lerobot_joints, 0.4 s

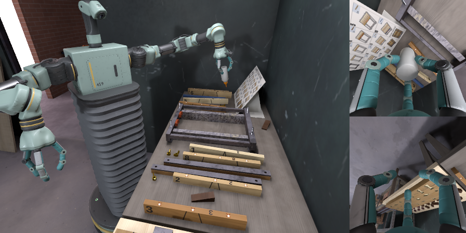R joints 76 68 -69 120 -143 115 144, 452 -365 220, 23 -8 -97, 66 74 9, 56, tips 0 -36 146, 31 18 147, -31 18 147. L joints 71 99 -53 93 -141 124 -124, 307 684 320, 12 21 -97, 29 -94 -17, 38, tips 0 25 147, 24 -14 146, -24 -13 146. Torso joints 431. Base. Camera 1081 -323 663, -70 54 -48, 62 78 -3
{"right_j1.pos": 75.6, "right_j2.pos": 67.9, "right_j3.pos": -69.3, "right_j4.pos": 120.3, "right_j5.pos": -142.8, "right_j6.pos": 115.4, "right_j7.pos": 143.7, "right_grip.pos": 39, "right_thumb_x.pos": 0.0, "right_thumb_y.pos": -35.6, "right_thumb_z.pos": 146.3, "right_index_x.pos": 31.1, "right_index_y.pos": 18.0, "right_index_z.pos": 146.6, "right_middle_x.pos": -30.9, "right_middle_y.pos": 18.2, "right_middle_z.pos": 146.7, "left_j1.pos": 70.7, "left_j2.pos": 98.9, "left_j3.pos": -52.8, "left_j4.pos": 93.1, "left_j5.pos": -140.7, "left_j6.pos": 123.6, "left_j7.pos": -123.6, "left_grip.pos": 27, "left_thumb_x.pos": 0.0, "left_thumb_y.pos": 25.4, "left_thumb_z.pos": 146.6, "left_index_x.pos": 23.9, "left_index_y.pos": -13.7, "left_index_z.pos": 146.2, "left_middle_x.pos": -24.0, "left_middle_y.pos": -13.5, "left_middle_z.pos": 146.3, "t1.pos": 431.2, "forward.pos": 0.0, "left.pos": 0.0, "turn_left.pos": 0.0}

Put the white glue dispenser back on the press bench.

{"right_j1.pos": 75.8, "right_j2.pos": 67.7, "right_j3.pos": -69.4, "right_j4.pos": 120.2, "right_j5.pos": -142.8, "right_j6.pos": 115.7, "right_j7.pos": 143.7, "right_grip.pos": 40, "right_thumb_x.pos": 0.0, "right_thumb_y.pos": -36.1, "right_thumb_z.pos": 146.5, "right_index_x.pos": 30.8, "right_index_y.pos": 17.9, "right_index_z.pos": 146.6, "right_middle_x.pos": -30.6, "right_middle_y.pos": 18.1, "right_middle_z.pos": 146.6, "left_j1.pos": 70.7, "left_j2.pos": 98.8, "left_j3.pos": -52.8, "left_j4.pos": 92.8, "left_j5.pos": -140.7, "left_j6.pos": 123.5, "left_j7.pos": -123.8, "left_grip.pos": 16, "left_thumb_x.pos": -1.0, "left_thumb_y.pos": 8.8, "left_thumb_z.pos": 139.7, "left_index_x.pos": 4.1, "left_index_y.pos": -2.3, "left_index_z.pos": 137.2, "left_middle_x.pos": -3.8, "left_middle_y.pos": -1.6, "left_middle_z.pos": 137.1, "t1.pos": 431.2, "forward.pos": 28.5, "left.pos": -42.2, "turn_left.pos": 10.0}
